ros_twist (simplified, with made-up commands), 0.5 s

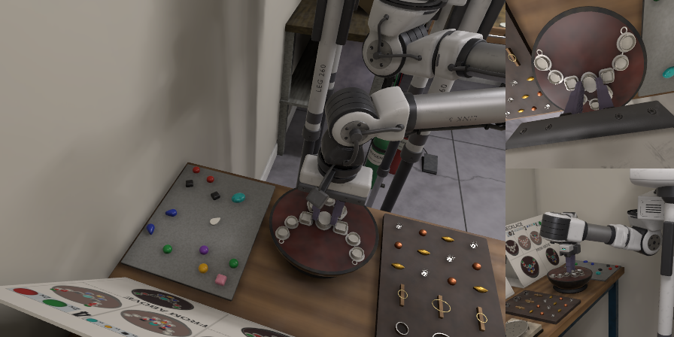R 594 -61 92, 1 1 -100, 0 -100 -1, 23. Camera 994 -75 590, -67 -22 -71, -32 95 1

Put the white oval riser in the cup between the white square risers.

twist: {linear: {x: 0.001, y: -0.009, z: 0.007}, angular: {x: 0.00, y: 0.00, z: -0.03}}
gripper: {position: 0.038}
